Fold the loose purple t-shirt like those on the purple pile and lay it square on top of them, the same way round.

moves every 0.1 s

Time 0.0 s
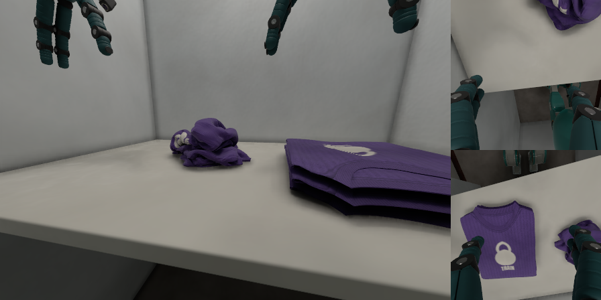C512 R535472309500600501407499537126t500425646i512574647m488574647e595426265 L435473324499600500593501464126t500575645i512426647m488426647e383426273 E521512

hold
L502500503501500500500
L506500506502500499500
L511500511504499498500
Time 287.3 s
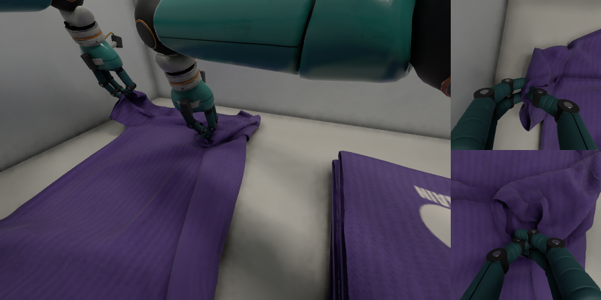C538 R486554340516594529598488483000t500510639i512492642m488492642e533496274 L422537371496593536596514477000t500505642i512493645m488494644e388488283 E510538

R499499500t500516488i500485490
R498499500
R496498501
R494497501
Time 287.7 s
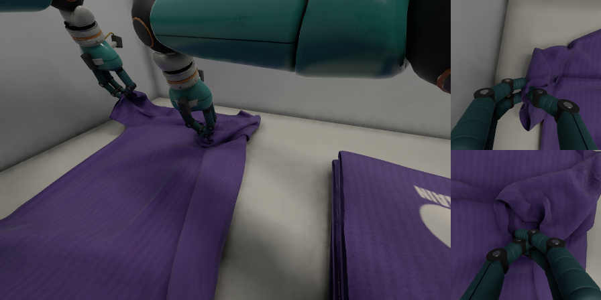C538 R484553340516594529598489483000t500510640i512492642m488492642e532496274 L422537371496593536596514477000t500505642i512493645m488494644e388488283 E510538

R493497501
R492498501
R491498501
R491498500
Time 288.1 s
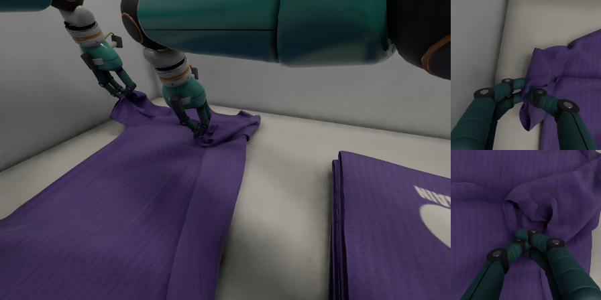C538 R481553341516594529598489483000t500510639i512492642m488492642e527493274 L422537371496593536596514477000t500505642i512493645m488494644e388488283 E510538

R491499500
R491500501
R491501500
R492502499
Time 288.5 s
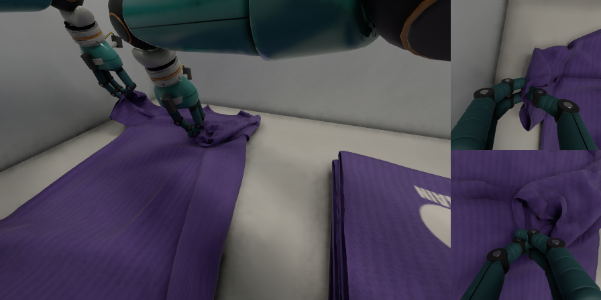C538 R477553340516594529598488483000t500510639i512492642m488492642e522491272 L422537371496593536596514477000t500505642i512493645m488494644e388488283 E510538

R492502499
R492502500
R493503499
R496502500
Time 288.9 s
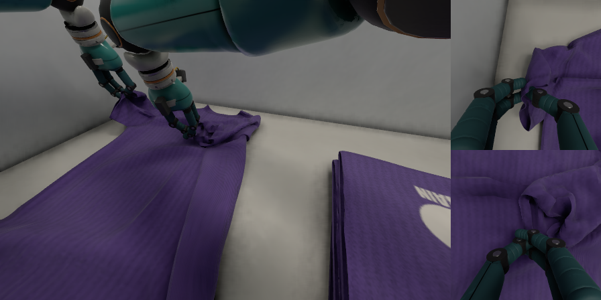C538 R474554340516594529598488483000t500510639i512492642m488492642e517489270 L422537371496593536596514477000t500505642i512493645m488494644e389488283 E510538

R498501500t500485506i500512504m500512504
Rt500516487i500485490m500485490
hold
R500500500
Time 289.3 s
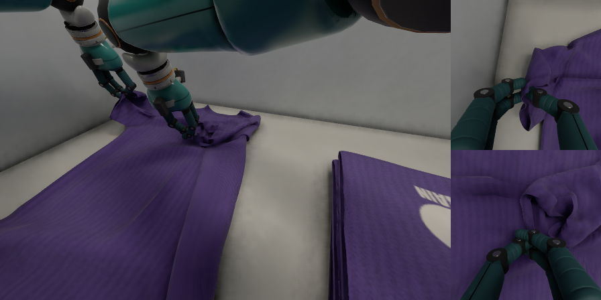C538 R474554340516594529598488483000t500510639i512492642m488492642e516489270 L422537371496593536596514477000t500505642i512493645m488494644e388488283 E510538

Rt500516489
hold
hold
Rt500515488
hold
hold
hold
hold
hold
hold
Rt500516487
hold
Rt500516488
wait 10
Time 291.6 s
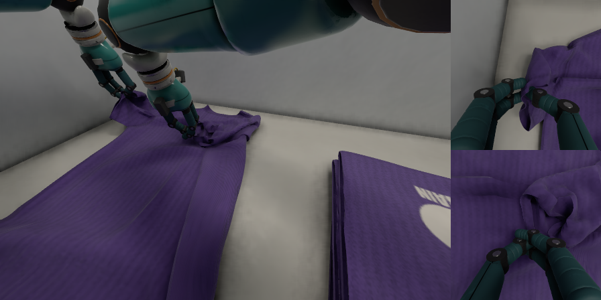C538 R474554340516594529598488483000t500510639i512492642m488492642e516489270 L422537371496593536596514477000t500505642i512493645m488494644e388488283 E510538

R500498500
R500496500t500513490i500487492m500487492
R501493500t500507495i500494496m500494496
R502491500t500495502i500503501m500503501
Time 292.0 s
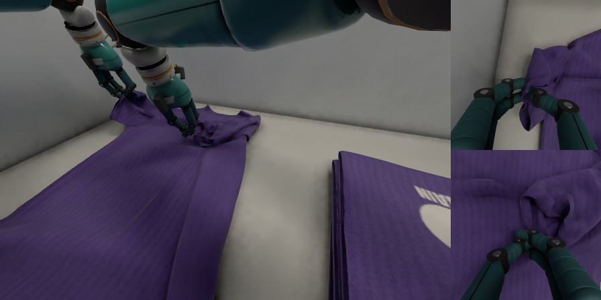C538 R474552340516594529598489483000t500509639i512493643m488493643e517489271 L422537371496593536596514477000t500505642i512493645m488494644e389488283 E510538

R502489499t500479506i500519504m500519504
R503489499t500484506i500511504m500511504
R504491499t500480506i500518504m500518504
R503494498t500485507i500511505m500511505
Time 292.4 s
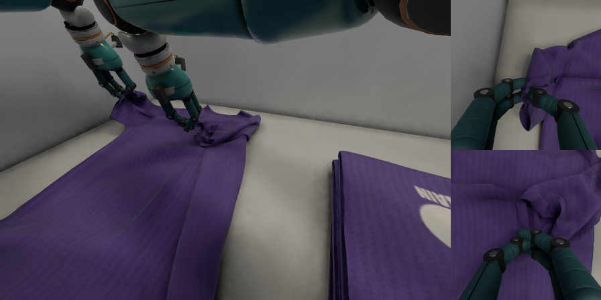C538 R475547340516594529598489483000t500507638i512496642m488496642e521489272 L422537371496593536596514477000t500505642i512493645m488494644e388488283 E510538

R504496498t500478506i500520505m500520505
R505498498500501500500t500483507i500512505m500512505
R506499497500502501500t500476508i500521506m500521506
R507499497t500483507i500513506m500513506
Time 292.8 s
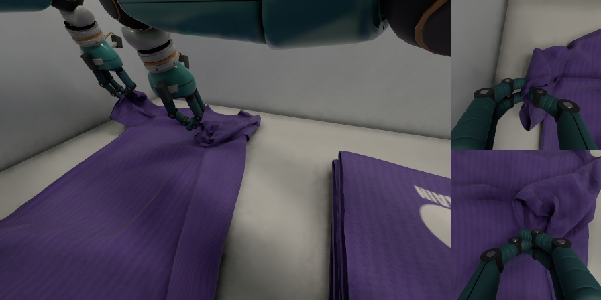C538 R478546339516594529598489482000t500505638i512497641m488497641e525491273 L422537371496593536596514477000t500505642i512493645m488494644e389488283 E510538

R507499497500501501500t500478507i500521506m500522506
R508499496t500483507i500513506m500513506
R509499495500501501500t500478506i500522506m500522506
R510499495500502501500t500482507i500515507m500515507
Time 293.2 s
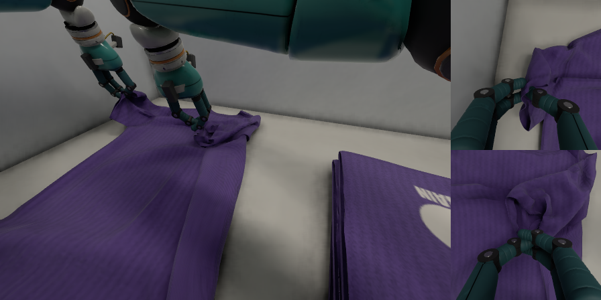C538 R481546337515595529598491480000t500504636i512496640m488496640e531494274 L422537371496593536596513477000t500505642i512493645m488494644e389488283 E510538

R511500495t500477507i500524507m500524507e516505503
R512499494500501500500t500482508i500518508m500518508
R511500493500501500500t500474507i500527508m500527508
R510500495500501501500t500480507i500521508m500521508
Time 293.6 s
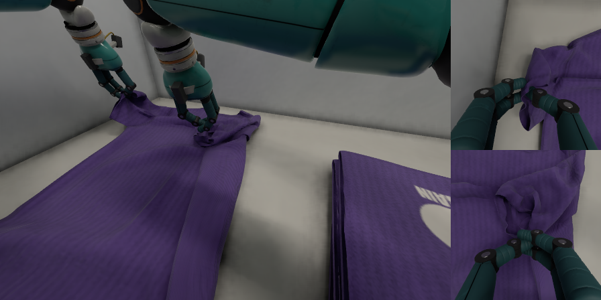C538 R486546334515595529597491478000t500503635i512495639m488495639e538497275 L422537370496593536596514477000t500505642i512493645m488494644e388488283 E510538

R508500496t500472507i500528508m500528508
R505500497t500466508i500532509m500532509
R503500499t500465508
R501500500t500468508
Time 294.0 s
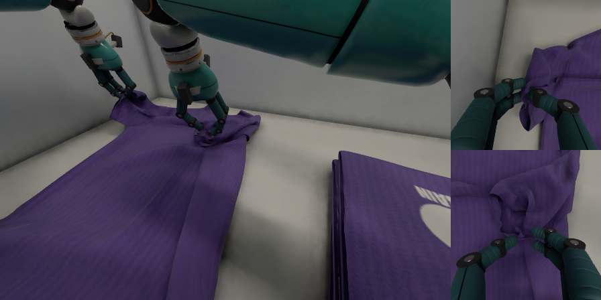C538 R488546333514595529597492478030t500474643i512521647m488521647e541499275 L422537371496593536596514477000t500505642i512493645m488494644e388488283 E510538

Rt500489502i500515502m500515502
Rt500498501m500507501
R500500500500501500500i500504500m500504500
Rt500501500m500501499
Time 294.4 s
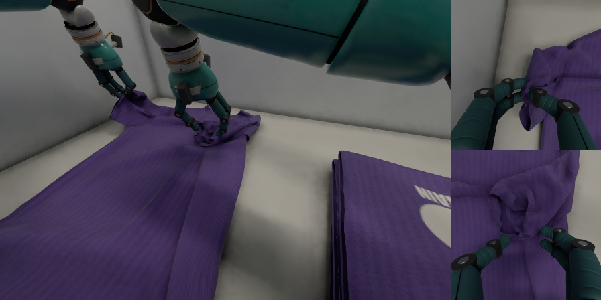C538 R488546333515595529597492477045t500468644i512530648m488530648e541499275 L422537371496593536596514477000t500505642i512493645m488494644e388488283 E510538

Rt500501501i500499499m500499499
R499501501t500502501
R498502501t500501501i500498500m500499500
R496503502i500496499m500497499
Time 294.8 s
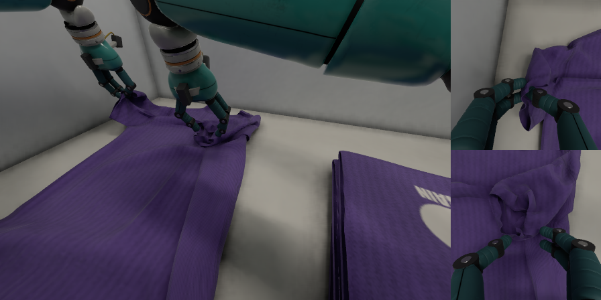C538 R487546334515595529597492477043t500469645i512529647m488529647e540498275 L422537371496593536596514477000t500505642i512493645m488494644e388488283 E510538

R496505503t500509498i500490498m500491498
R496506504t500501500i500497499m500498499
R496507503t500508498i500494498m500493498
R497507502t500499502i500503501m500502501
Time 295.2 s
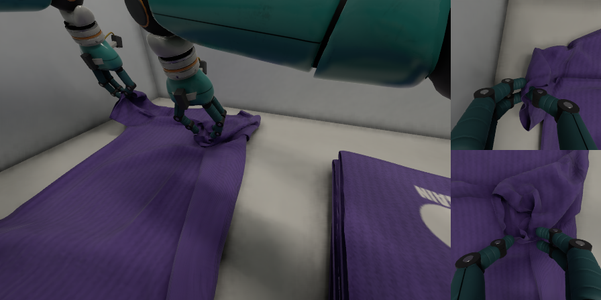C538 R486549335515595528597492477031t500475644i512522645m488523645e538498275 L422537371496593536596514477000t500505642i512493645m488494644e388488283 E510538

R498508501t500498501
R499508501t500498501
R500509500i500501500m500501500
R500508500t500501500
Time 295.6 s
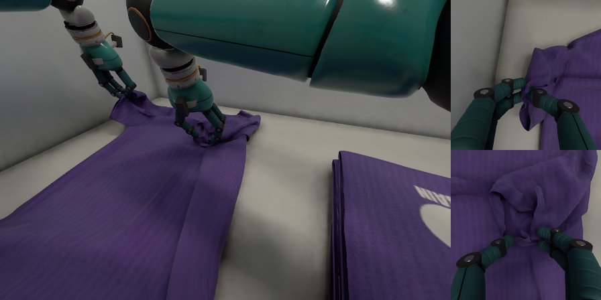C538 R485553335515595529597492477035t500473645i512525647m488525647e536499274 L422537371496593536596514477000t500505642i512493645m488494644e388488283 E510538

R500507500
R500506500
R500504499
R500502500
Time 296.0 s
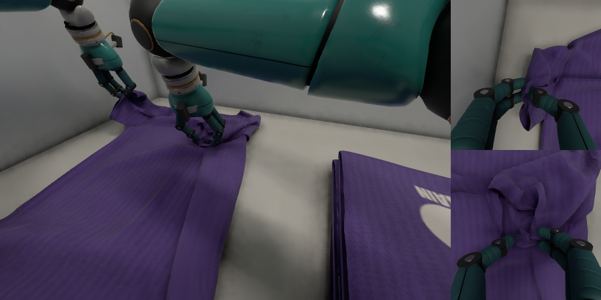C538 R485555335515595529597492477034t500474645i512525646m488525646e536500273 L422537371496593536596514477000t500505642i512493645m488494644e388488283 E510538

hold
hold
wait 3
Rt500505499i500496499m500496499
Rt500517494i500487496m500487496
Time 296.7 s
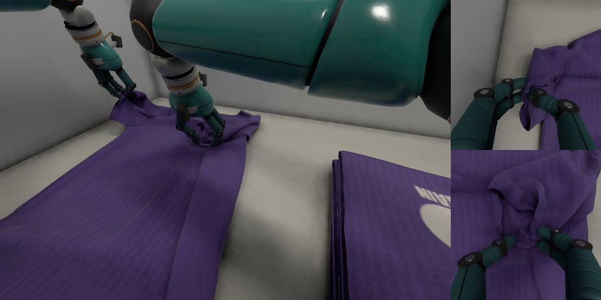C538 R485555335515595529597492477030t500476645i512523646m488523646e536500273 L422537371496593536596514477000t500505642i512493645m488494644e388488283 E510538

Rt500528488i500478493m500478493
Rt500525489i500480493m500480493
Rt500515494i500485496m500486496
Rt500503501i500495500m500494500
